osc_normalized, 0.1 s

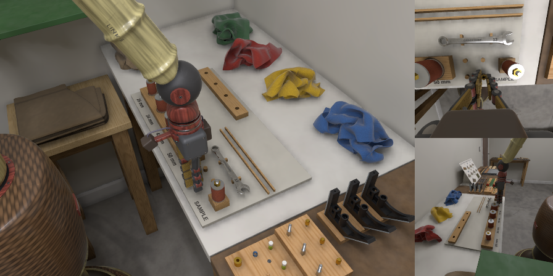R 477 -155 44, 1 0 -100, -1 -100 0, 11. Base. Camera 310 -681 705, 27 67 -69, 90 -43 -7

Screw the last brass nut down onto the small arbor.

[0.003, 0.002, 0.041, 0.001, 0.001, 0.014, 0.88, 0.000, 0.000, 0.000]
